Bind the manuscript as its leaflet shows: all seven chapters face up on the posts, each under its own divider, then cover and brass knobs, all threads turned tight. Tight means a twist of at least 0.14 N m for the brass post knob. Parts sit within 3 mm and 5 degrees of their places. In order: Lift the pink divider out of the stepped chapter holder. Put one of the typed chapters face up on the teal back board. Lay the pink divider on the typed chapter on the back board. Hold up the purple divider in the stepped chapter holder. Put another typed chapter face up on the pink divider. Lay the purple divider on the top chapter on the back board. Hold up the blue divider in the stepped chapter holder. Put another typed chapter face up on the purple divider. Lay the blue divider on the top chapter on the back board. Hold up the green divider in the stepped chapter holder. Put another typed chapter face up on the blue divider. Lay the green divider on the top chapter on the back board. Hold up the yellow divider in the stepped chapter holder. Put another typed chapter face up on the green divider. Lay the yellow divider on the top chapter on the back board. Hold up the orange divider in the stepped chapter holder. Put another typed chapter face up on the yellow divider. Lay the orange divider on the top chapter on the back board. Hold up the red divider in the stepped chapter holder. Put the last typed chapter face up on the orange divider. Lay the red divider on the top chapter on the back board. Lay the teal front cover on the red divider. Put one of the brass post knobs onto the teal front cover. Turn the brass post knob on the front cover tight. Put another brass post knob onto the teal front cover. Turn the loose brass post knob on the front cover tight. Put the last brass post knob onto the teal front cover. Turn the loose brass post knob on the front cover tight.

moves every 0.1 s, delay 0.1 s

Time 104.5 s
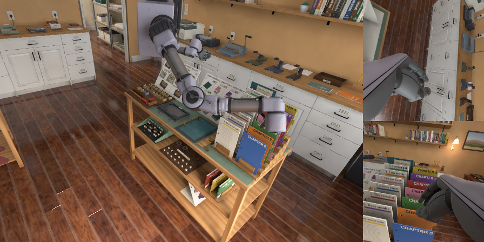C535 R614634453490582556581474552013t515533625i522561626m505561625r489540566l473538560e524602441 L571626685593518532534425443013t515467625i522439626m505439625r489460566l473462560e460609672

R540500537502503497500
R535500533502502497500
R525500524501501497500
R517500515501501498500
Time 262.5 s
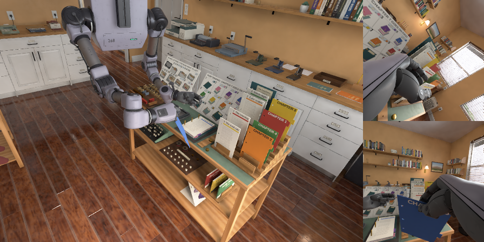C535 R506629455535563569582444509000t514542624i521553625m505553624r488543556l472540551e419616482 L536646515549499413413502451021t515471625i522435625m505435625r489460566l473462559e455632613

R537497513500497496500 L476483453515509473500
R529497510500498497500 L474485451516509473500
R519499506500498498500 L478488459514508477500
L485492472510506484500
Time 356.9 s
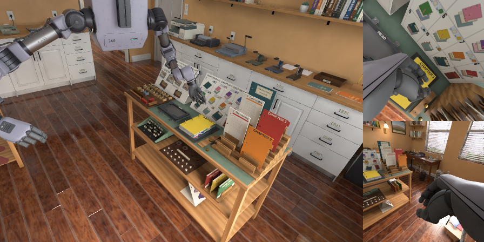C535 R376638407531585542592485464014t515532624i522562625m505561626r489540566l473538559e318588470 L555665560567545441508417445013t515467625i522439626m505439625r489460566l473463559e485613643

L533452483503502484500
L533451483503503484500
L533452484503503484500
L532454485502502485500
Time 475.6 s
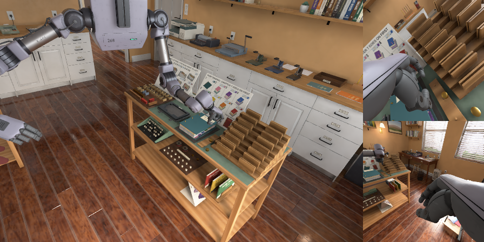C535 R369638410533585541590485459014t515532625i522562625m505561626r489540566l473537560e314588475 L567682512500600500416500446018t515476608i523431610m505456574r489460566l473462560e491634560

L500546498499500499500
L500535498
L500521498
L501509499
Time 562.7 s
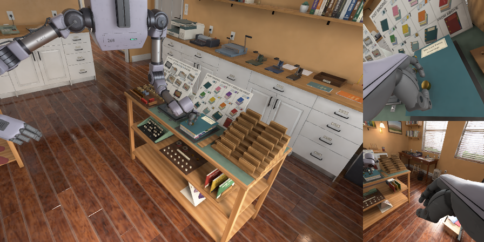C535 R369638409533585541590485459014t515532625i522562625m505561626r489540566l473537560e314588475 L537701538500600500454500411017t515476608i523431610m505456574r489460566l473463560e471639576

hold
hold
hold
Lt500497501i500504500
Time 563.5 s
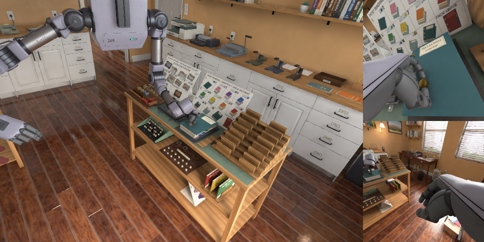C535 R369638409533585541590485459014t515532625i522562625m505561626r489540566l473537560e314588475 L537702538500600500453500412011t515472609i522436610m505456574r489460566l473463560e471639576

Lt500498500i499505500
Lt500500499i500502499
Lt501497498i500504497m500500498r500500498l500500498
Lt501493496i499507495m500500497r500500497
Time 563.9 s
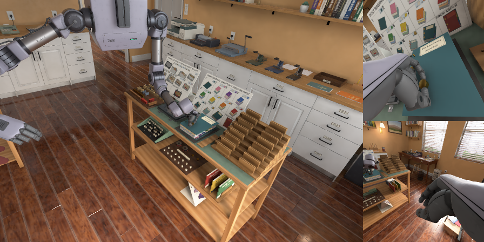C535 R369638409533585541590485459014t515532625i522562625m505561626r489540566l473537560e314588475 L537702538500600500453500412009t515472609i522440610m505456574r489460566l473463560e471639576

Lt501493497m500500497r500500497l500500497
Lt501491498i499508497m500500497r500500497
Lt501492498m500500497r500500497l500500498
Lm500500497r500500497l500500498
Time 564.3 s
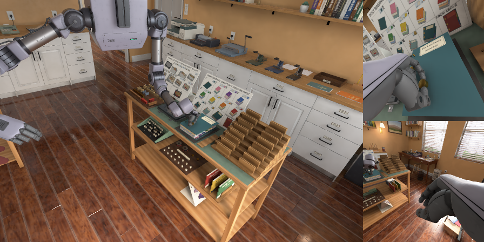C535 R369638409533585541590485459014t515532625i522562625m505561626r489540566l473537560e314588475 L537702538500600500453500412007t515471608i522440610m505456570r489460562l473463556e471639576

Li499509496m500500497r500500497l500500498
hold
L500496500m500500497r500499498l500499498
L500491500
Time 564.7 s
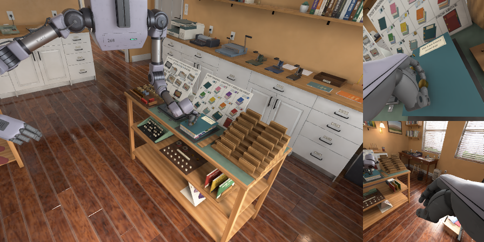C535 R369638409533585541590485459014t515532625i522562625m505561626r489540566l473537560e314588475 L537702538500600500453500412007t515471608i522440610m505456566r489460559l473462554e471639576

L497486501
L491482503m500499498r500499498l500499498
L482485508
L473496515
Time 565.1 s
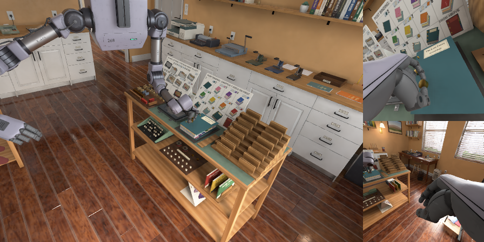C535 R370638409533585541590485460014t515532625i522562625m505561626r489540566l473537560e314588475 L534696539500600500453500412008t515471608i522440610m505456564r488459556l473461552e469639577

L471502516
L477504513500501500500
L488502507
L496501503
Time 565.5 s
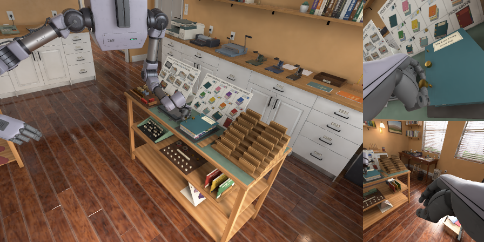C535 R369638409533585541590485460014t515532625i522562625m505561626r489540566l473537560e314588475 L524696545500600500453500412008t515471608i522440610m505455563r488458556l472461551e459638583

hold
hold
hold
L503502498
L505504497
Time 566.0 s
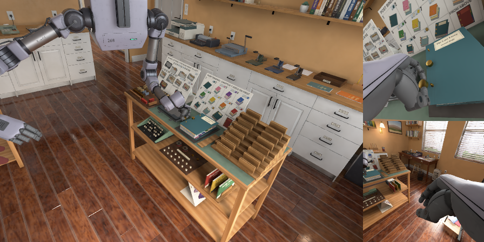C535 R369638409533585541590485459014t515532625i522562625m505561626r489540566l473537560e314588475 L524697546500600500453500412008t515471608i522440610m505455563r488458556l472461551e458638583

L507506497500499500500
L506507498
L504507499
L501506499
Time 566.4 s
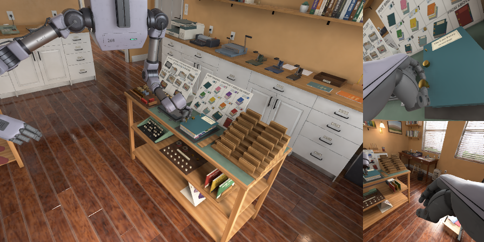C535 R369638409533585541590485459014t515532625i522562625m505561626r489540566l473537560e314588475 L526699544500600500453500411008t515471608i522440610m505455563r488458556l472461551e461638582

L499506500
L499505500
L499504500
hold
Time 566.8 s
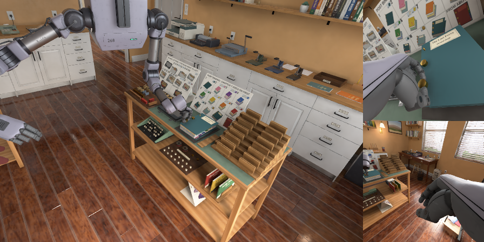C535 R370638409533585541590485459014t515532625i522562625m505561626r489540566l473537560e314588475 L526701544500600500453500412008t515471608i522441610m505455563r488458556l472461551e461638582

Lt503494499i500507496r500499500l500499499
hold
L500500500500504500500t503492498i500509495l500499500
L501501499500525500500t502488496i499512493
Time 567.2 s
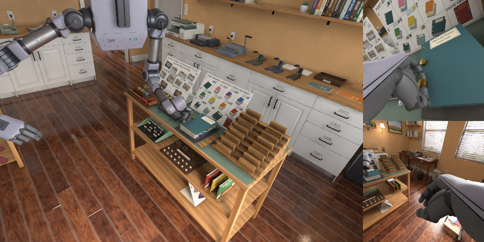C535 R369638410533585541590485459014t515532625i522562625m505561626r489540566l473537560e314588475 L526702544500600500453500411008t515471608i522441610m505455563r488457556l472460550e461638582

L501501499500547500500t502488495i499512492
L501500500499559500500t502489496i499512493
L501500500499561500500t503488496i499513493
L501499500499562499500t503486495i499514492
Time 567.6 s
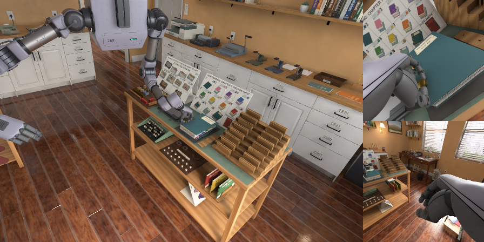C535 R369638410533585541590485460014t515532625i522562625m505561626r489540566l473537560e314588475 L526702544499600500414499450007t515470608i522441609m505455563r488457556l472460551e453636592

L501499500499562499500t504485494i499515491
L501499499499561499500
L501499499499558500500
L501499499499558500500
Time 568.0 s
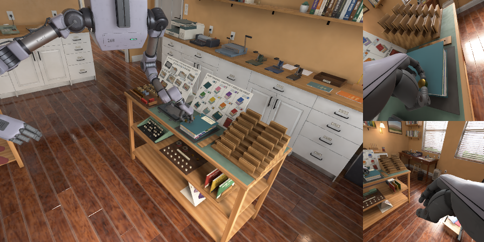C535 R369638410533585541590485460014t515532625i522562625m505561626r489540566l473537560e314588475 L526702544500600501406499535007t515470608i522441610m505455563r488457556l472460551e454631613

L501499499499557500500
L501499499499557500500
L501499499499557500500
L500499499500558501500
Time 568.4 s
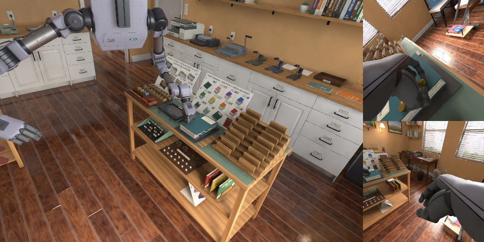C535 R369638410533585541590485460014t515532625i522562625m505561626r489540566l473537560e314588475 L526702544501600501461499592007t516470608i522442609m505455563r488457556l472460551e473626627

L500500499500559501500
L500499499500562502500
L500499500500562502500
L500499499500550502500t501492497i499508496
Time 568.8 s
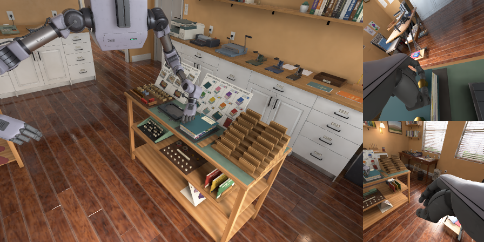C535 R370638410533585541590485460014t515532625i522562625m505561626r489540566l473537560e314588475 L526702543502600501543499590007t516470608i522442609m505455563r488457556l472460551e496623625

L500499499500527502500t501500500i500501500
Lt500501500i500499500
L501498500
L502498499500486500500i500501499
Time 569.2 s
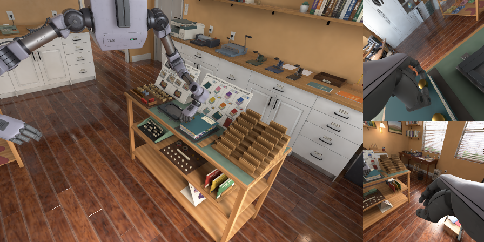C535 R369638410533585541590485460014t515532625i522562625m505561626r489540566l473537560e314588475 L526702543500600500579500561009t516472609i522440610m505455563r488457556l472460551e502626616

L502497500500462500500i500501499
L502497501500445500500t499503500i500498499
L502498502500440500500t500507500i501491499m500501504r500501504l500501503
L501499501499439500500t500507500i501490499m500502507r500502506l500501504
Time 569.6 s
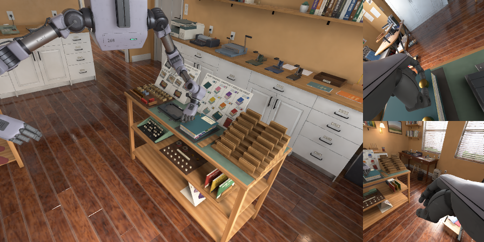C535 R369638410533585541590485459014t515532625i522562625m505561626r489540566l473537560e314588475 L527701544500600501544499590011t516473609i522438610m505455563r488457556l472460551e498622625

L499500501499442499500t500503500m500502507r500503507l500501504
L498500501499443499500t500499499i500498500m500500506r500501505l500501504
L499500501500443499500m500499504r500500504l500501504
L499500501501443499500t500499500m500499503l500501503
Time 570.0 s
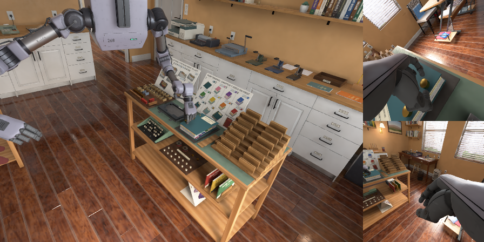C535 R369638410533585541590485459014t515532625i522562625m505561626r489540566l473537560e314588475 L527701544499600500462499592020t516478609i523428609m505457571r489460563l473461556e475625628

L498500500501441499500l500501502
L498500500501439498500
L499500500501438498500i500501501
L499500500501437499500t500499500
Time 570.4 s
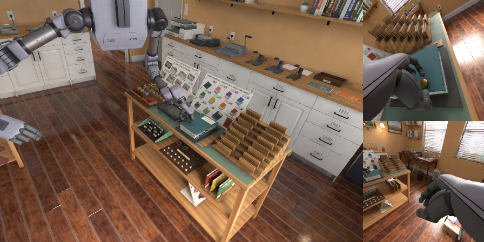C535 R369638410533585541590485459014t515532625i522562625m505561626r489540566l473537560e314588475 L526701544498600500410498543020t516477608i523429609m505456574r489460566l473462559e454631614

L499501499501437499500
L499501499502439499500t500495498i500505498m500500499r500500499l500500499
L499501499502448500500t500499500i500502500m500500501r500500501l500500501
L499501500502457500500t500499499i500502499m500500501l500500501
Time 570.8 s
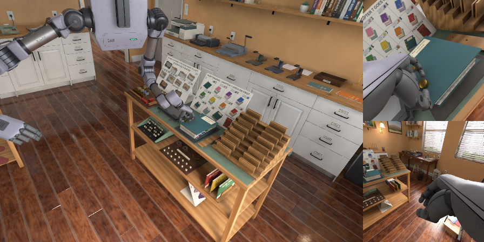C535 R369638409533585541590485459014t515532625i522562625m505561626r489540566l473537560e314588475 L526701544500600499415499447017t516476608i523431609m505456574r489460565l473462559e453636593

L499500501502468500500t500494499i499506498m500500498r500500498l500500498
L499500500501479501500t500499500i500502500m500500499r500501500l500500499
L499500500501488501500t500498501i500503501m500500501l500500501
Lt500498501i500498502r500500501l500500501
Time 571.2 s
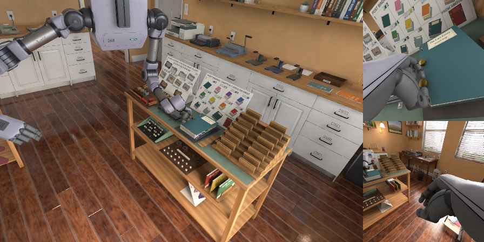C535 R369638409533585541590485459014t515532625i522562625m505561626r489540566l473537560e314588475 L526702544500600499449500414010t516471607i522436608m505456573r489460565l473462558e460638583

L500500500m500500501
Lt500497500
Lt500498499i499504499m500500499
Lt501492496i499510495m500500497r500500498l500500498
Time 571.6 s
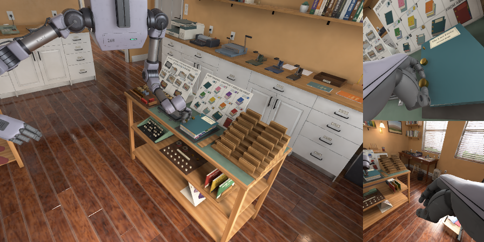C535 R369638409533585541590485459014t515532625i522562625m505561626r489540566l473537560e314588475 L526702544500600500453500412010t516470608i523435610m505456575r489460566l473462559e461638582

Lt502487494i499514493r500500497
Lt502487494m500500497r500500497l500500497
Lt502486494i499513493m500500497r500500497
L499500500m500500497r500500497l500500498
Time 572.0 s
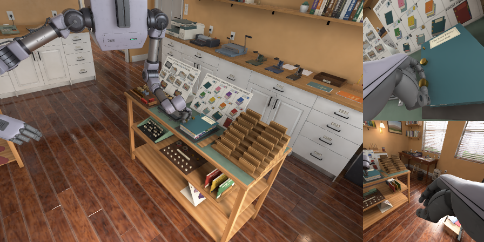C535 R369638409533585541590485459014t515532625i522562625m505561626r489540566l473537560e314588475 L526702544500600500453500412007t515469608i522438609m505456571r489460563l473462557e461638582

Lm500500497r500500497l500500498
Lm500500497r500499497l500500498
hold
Lm500500497r500499498l500499498
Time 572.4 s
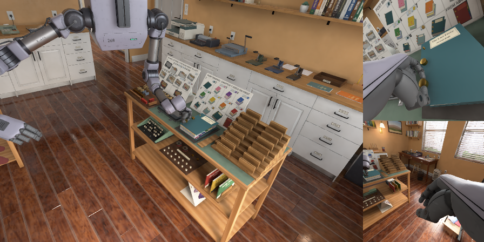C535 R370638409533585541590485460014t515532625i522562625m505561626r489540566l473537560e314588475 L526702544500600500453500412007t515469608i522438609m505456567r489460559l473462554e461638582

L499500501500505500500
L500500501499526500500m500500497r500499498l500499498
L501500502499548500500
L501500502500560500500
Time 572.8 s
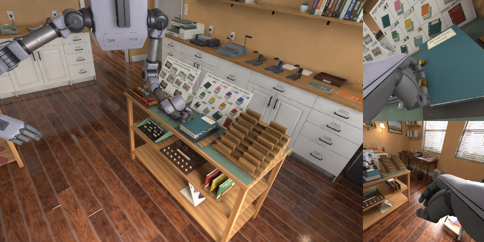C535 R370638409533585541590485460014t515532625i522562625m505561626r489540566l473537560e314588475 L526702544500600500440500420007t514468608i522438609m505456564r488458557l473461552e458638584

L501500502500562500500m500499499r500499499l500499499
L501500502500563500500
L502500501499563500500
L502500501499562500500
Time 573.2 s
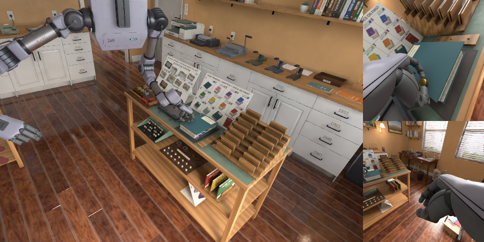C535 R369638409533585541590485460014t515532625i522562625m505561626r489540566l473537560e314588475 L526702544499600501400499494007t515469608i522438609m505455563r488457555l472460551e451633604

L502500501499562500500
L502500501499559500500
L502500501499557500500
L502500500499557500500
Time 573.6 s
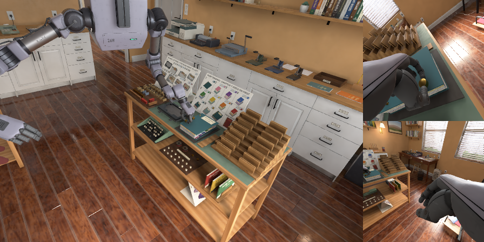C535 R369638409533585541590485460014t515532625i522562625m505561626r489540566l473537560e314588475 L526702544500600501431499572007t515469608i522438609m505455562r488457555l472460551e463628622

L502500500500558500500
L502500499500559501500
L502500499500561501500
L502500499500561501500
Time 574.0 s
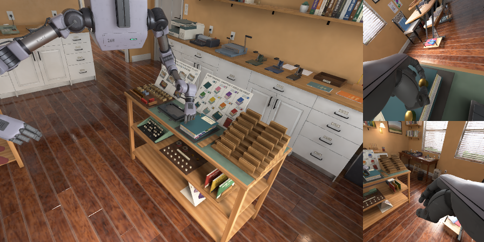C535 R369638410533585541590485460014t515532625i522562625m505561626r489540566l473537560e314588475 L527702544501600501507499600007t515469608i522438609m505455562r488457555l472460551e488622629

L501500499500561501500t502488495i499512495l500499500
L501500499500546501500t501494498i499506498
L501500499500521501500t500501500i500501500l500501500
L501500499i500499500l500501500
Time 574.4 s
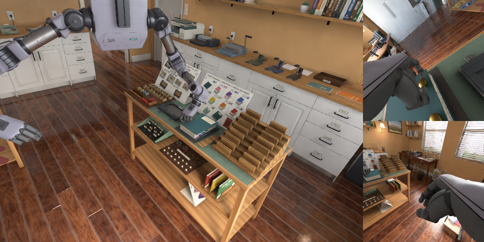C535 R370638409533585541590485460014t515532625i522562625m505561626r489540566l473537560e314588475 L526702544501600500576499565007t515469608i522438609m505455562r488457555l472460551e502625617

L501499499500500501500t500499500i500501500
L501498499500482500500t500499500i500500499
L501498500500458500500t500501500i500499500
L500499502500443500500t500504499i501495499
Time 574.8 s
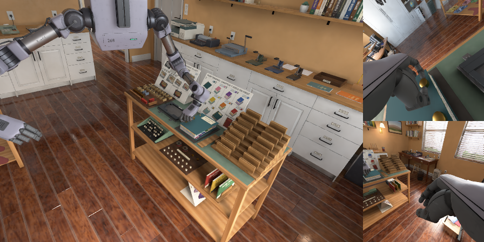C535 R370638409533585541590485459014t515532625i522562625m505561626r489540566l473537560e314588475 L527702543500600500573500568009t515470608i522437609m505455562r488457555l472461551e502624618

L500499502500437500500t500508501i501493500m500501505r500502504l500501503
L499499501499438499500t501506500i501493500m500502507r500501505l501502505
L499500501499441499500i500497500m500502507r500501505l501502505
L499500501499444499500i500500501m500500506r500501506l500501505
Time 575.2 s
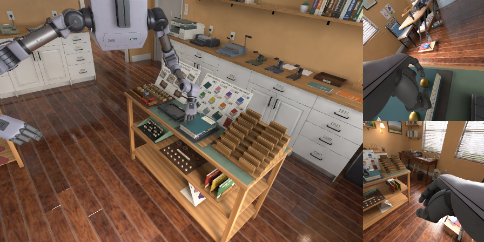C535 R370638410533585541590485459014t515532625i522562625m505561626r489540566l473537560e314588475 L527701544499600501497499600019t515477609i523430609m505457567r488459559l473462554e487622630

L499500500500444498500m500499505r500501505l500500504
L498500500500442498500r500501504
L498500500500440499500
L499500500501440499500
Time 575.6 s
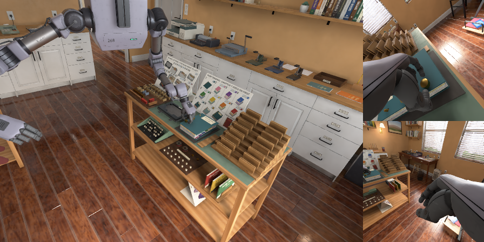C535 R369638410533585541590485459014t515532625i522562625m505561626r489540566l473537560e314588475 L527701545499600500425499566020t516478608i523429610m505457574r489460565l473463559e462628622

L500500500501438499500
L498500499501437499500t500498501i500503500
L498500499502438499500t500497500i500503499
L499500499502440499500t499500500i500501499
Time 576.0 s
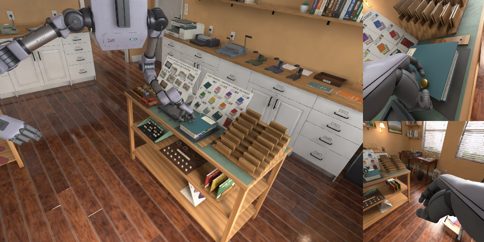C535 R369638409533585541590485459014t515532625i522562625m505561626r489540566l473537560e314588475 L526701545499600499401498485019t516477608i523430610m505456574r489460566l473463559e451634603

L499501499501449499500t500501500i500501500
L499501500501458500500t500496499i499506498m500500499r500500499l500500499
L499500500502470501500t500499500i500501500m500500501r500500501l500500501
L500500500502480501500t500497500i500502500m500501500r500500501l500499500
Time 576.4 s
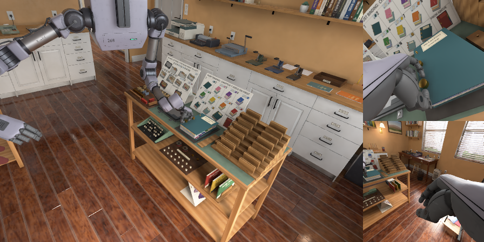C535 R369638409533585541590485459014t515532625i522562625m505561626r489540566l473537560e314588475 L526702545501600499438499422016t516476608i523434609m505456574r489460566l473463559e457638586

L500500500501490501500t500501500i500499501m500500501l500500501
L500500501500496500500t500498501i500504501
Lt500496500i500504500
L500500500t500496500i500505500
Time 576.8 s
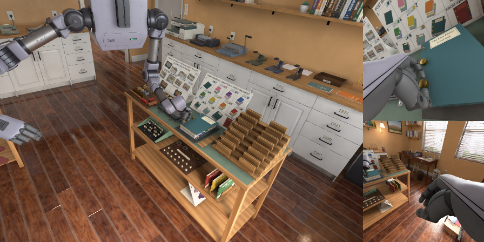C535 R369638410533585541590485460014t515532625i522562625m505561626r489540566l473537560e314588475 L526702545500600500453500412013t516474608i522436609m505457575r489460566l473462560e461638582

Lt500499500i500505500
Lt501497498i500504498m500500499r500500499l500500499
L500500500500509500500t501491496i499509495m500500497r500500497l500500497
L501500500500532500500t502485494i499513492
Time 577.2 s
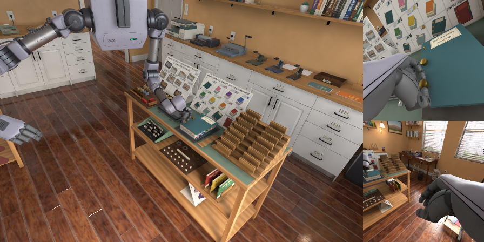C535 R370638410533585541590485459014t515532625i522562625m505561626r489540566l473537560e314588475 L526702545500600500452500412009t515472608i522440610m505456574r489460566l473463559e461638582

L501500501500552500500t501487495i499511493m500500497r500500497l500500497
L501500501500560500500t502488495m500500497r500500497l500500498
L502500501500562500500t502487495i499512493m500500497r500500497l500500498
L502500500500562500500m500500497r500500497l500500498
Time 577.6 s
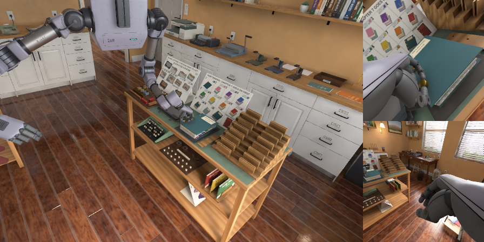C535 R369638409533585541590485460014t515532625i522562625m505561626r489540566l473537560e314588475 L526702544499600500406499465007t515470608i522440609m505456570r489460562l473463556e453636594

L502500500499562500500m500500497r500499497l500500498
L502500500499563500500
L502499499499561500500m500500497r500499497l500499498
L503499499499560500500
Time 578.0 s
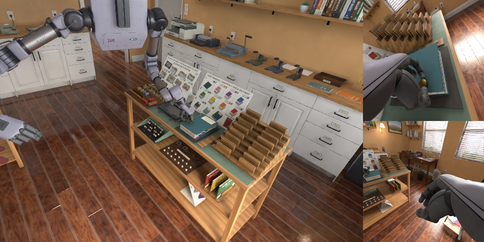C535 R369638409533585541590485460014t515532625i522562625m505561626r489540566l473537560e314588475 L527702544500600501414499552007t515471608i522440609m505456567r488459558l473463554e456631614

L503499499499557500500t502487494m500500497r500499498
L502499498499557500500
L502500498499556501500m500499498r500499499l500499499
L502500498500558502500
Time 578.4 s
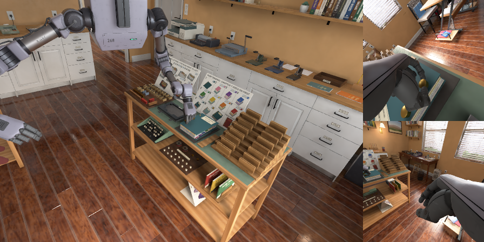C535 R369638410533585541590485460014t515532625i522562625m505561626r489540566l473537560e314588475 L527702544501600501479499598007t516471608i522440609m505456563r488458556l473462552e476625628

L501499498500561501500
L501499497499561501500
L500499497500559502500t501490496i499509495l500499500
L501499497500541502500t501496499i500504499
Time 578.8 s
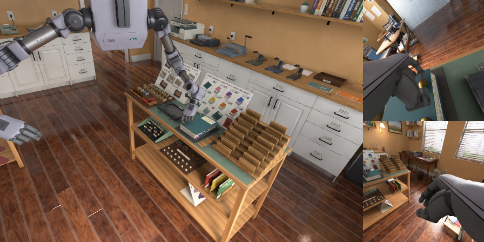C535 R369638410532585541590485460014t515532625i522562625m505561626r489540566l473537560e314588475 L526702543501600500561499579008t516470607i522440609m505455562r488457555l472461551e498623623

L501499497500517501500t500501500i500501500l500501500
L501499500i500499500l500501500
L501498500500497501500t499499500i500501499
L502498501500477501500t500499500i500501499
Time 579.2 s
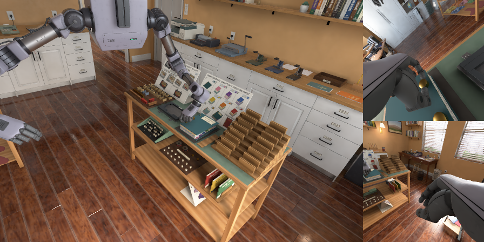C535 R369638410533585541590485460014t515532625i522562625m505561626r489540566l473537560e314588475 L526702543501600500579500561010t516472608i522438609m505455562r488457555l472461551e502626615

L502498502500454500500t500501500i500500499
L501499504500442500500t500505500i501495499m500500501r500500501
L500499502500438500500t500507500i501491499m500501505r500502505l500501504
L500499501499440500500t500504500i501491499m500502507r500503506
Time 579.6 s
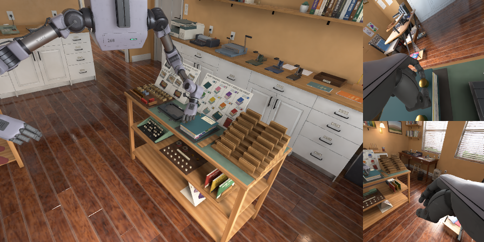C535 R369638410533585541590485459014t515532625i522562625m505561626r489540566l473537560e314588475 L527701544500600501525499597015t516475608i523435609m505455563r488458556l473461551e497622626

L499500500499443499500i501495500m500502507r500502506l500501506
L499500501500443498500i500500501m500500506r500500505
L499500501500444498500m500499504r500500504l500500503
L498500501500442499500t500500501i500502501m500499503r500500503l500500502
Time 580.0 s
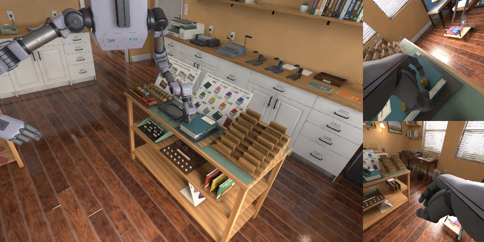C535 R369638410533585541590485459014t515532625i522562625m505561626r489540566l473537560e314588475 L527701544499600500445499584020t516477608i523429609m505457572r489460564l473462558e472626627

L498500500500441499500
L499500499501437499500
L499500499501437499500
L499500500501438499500t500497500i500502500
